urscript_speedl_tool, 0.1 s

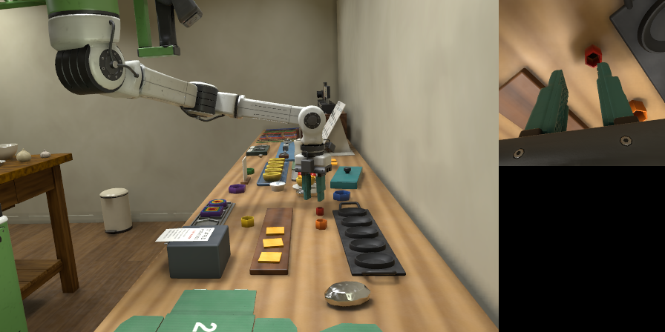R 169 326 1132, 0 100 0, 83 0 -56, 32. Base. Camera 386, -1 20 98, 100 6 0

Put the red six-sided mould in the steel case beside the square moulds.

speedl(in_tool([0.025, 0.037, 0.028, 0.00, 0.01, 0.17]), a=5)
rq_move(168)
set_base([0.000, 0.000, 0.00])
